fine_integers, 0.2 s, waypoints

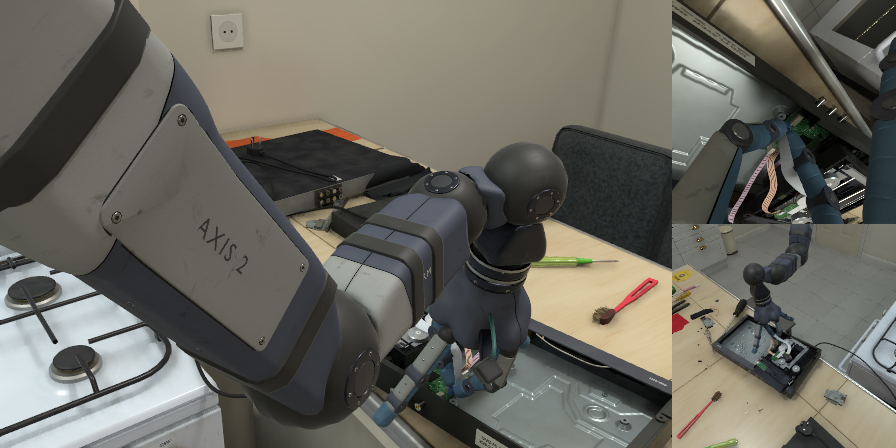R 444 140 41, 2 23 -97, 2 97 23, 0, tips 0 -8 147, 106 0 136, 0 6 145, -106 0 136. Base. Camera -7 -226 482, 56 72 -41, 79 -62 0
44392,13984,4079,372,31053,3551,0,0,-825,14683,10595,-1,13643,28,604,14549,-10594,2,13644,0,0,0

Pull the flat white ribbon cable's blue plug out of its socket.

44862,13576,3271,372,31125,3065,0,0,-226,14374,11006,-1,13285,22,-13,14236,-11004,2,13286,5,28,1
